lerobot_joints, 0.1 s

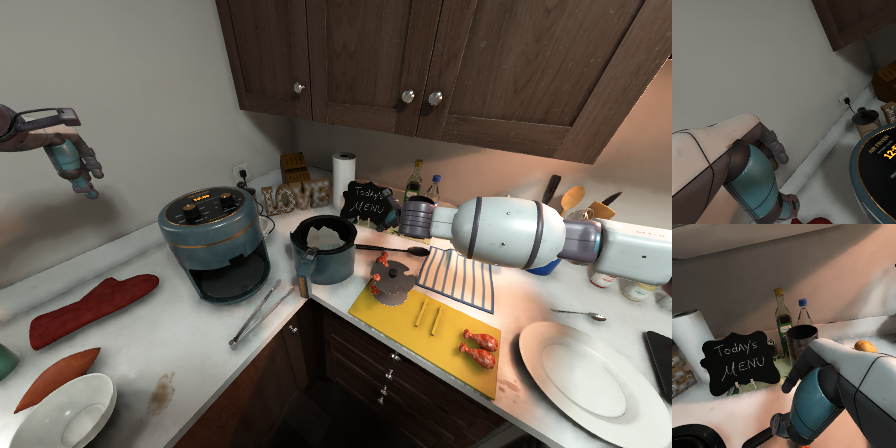R joints 92 51 -96 110 28 -67 139, 783 -176 1075, 47 44 -76, 67 -74 -1, 20, tips 21 30 153, 22 86 155, 9 54 92. L joints 15 108 4 120 61 -66 73, 599 550 1330, 21 13 -97, -82 -51 -25, 49, tips 22 -23 153, 30 -93 154, 6 -93 154. Torso joints 552. Base. Head 0 36. Camera 138 0 1547, 81 0 -59, 0 -100 0
{"right_j1.pos": 92.4, "right_j2.pos": 50.8, "right_j3.pos": -95.9, "right_j4.pos": 110.5, "right_j5.pos": 27.9, "right_j6.pos": -66.5, "right_j7.pos": 138.9, "right_grip.pos": 17, "right_thumb_x.pos": 21.5, "right_thumb_y.pos": 29.8, "right_thumb_z.pos": 153.0, "right_index_x.pos": 22.4, "right_index_y.pos": 86.5, "right_index_z.pos": 154.8, "right_middle_x.pos": 8.9, "right_middle_y.pos": 54.3, "right_middle_z.pos": 92.5, "left_j1.pos": 15.1, "left_j2.pos": 108.3, "left_j3.pos": 3.8, "left_j4.pos": 119.6, "left_j5.pos": 61.4, "left_j6.pos": -66.3, "left_j7.pos": 72.5, "left_grip.pos": 42, "left_thumb_x.pos": 21.5, "left_thumb_y.pos": -23.2, "left_thumb_z.pos": 152.9, "left_index_x.pos": 29.7, "left_index_y.pos": -93.1, "left_index_z.pos": 154.2, "left_middle_x.pos": 6.0, "left_middle_y.pos": -92.9, "left_middle_z.pos": 154.5, "t1.pos": 551.6, "forward.pos": 0.0, "left.pos": 0.0, "turn_left.pos": 0.0, "pan.pos": 0.0, "tilt.pos": 36.0}

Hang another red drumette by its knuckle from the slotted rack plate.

{"right_j1.pos": 92.7, "right_j2.pos": 51.2, "right_j3.pos": -96.2, "right_j4.pos": 109.9, "right_j5.pos": 28.5, "right_j6.pos": -64.2, "right_j7.pos": 136.6, "right_grip.pos": 17, "right_thumb_x.pos": 21.4, "right_thumb_y.pos": 29.8, "right_thumb_z.pos": 153.0, "right_index_x.pos": 22.3, "right_index_y.pos": 86.6, "right_index_z.pos": 154.8, "right_middle_x.pos": 8.8, "right_middle_y.pos": 53.9, "right_middle_z.pos": 91.8, "left_j1.pos": 14.6, "left_j2.pos": 108.4, "left_j3.pos": 4.1, "left_j4.pos": 119.5, "left_j5.pos": 61.4, "left_j6.pos": -66.1, "left_j7.pos": 72.7, "left_grip.pos": 41, "left_thumb_x.pos": 21.7, "left_thumb_y.pos": -23.1, "left_thumb_z.pos": 152.9, "left_index_x.pos": 29.6, "left_index_y.pos": -93.1, "left_index_z.pos": 154.2, "left_middle_x.pos": 6.0, "left_middle_y.pos": -93.0, "left_middle_z.pos": 155.0, "t1.pos": 551.6, "forward.pos": -0.2, "left.pos": 0.1, "turn_left.pos": 0.0, "pan.pos": 0.0, "tilt.pos": 36.0}
